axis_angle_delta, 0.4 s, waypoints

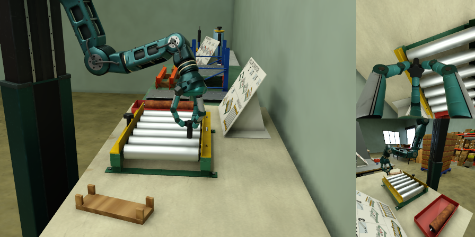R 496 106 173, 1 -1 -100, -94 34 -1, 31, tips 0 -23 151, 21 12 151, -21 12 152. Base. Camera 1078 -813 551, -53 78 -32, 82 57 1

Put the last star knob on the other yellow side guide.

position: -2.8 11.4 1.3; rotation: 0.01 0.03 1.00 26.9; gripper: 1.6; thumb: 0.0 1.3 -0.6; index: -1.7 -0.8 -0.8; middle: 1.9 -1.1 -1.0
base: 0.0 0.0 0.0
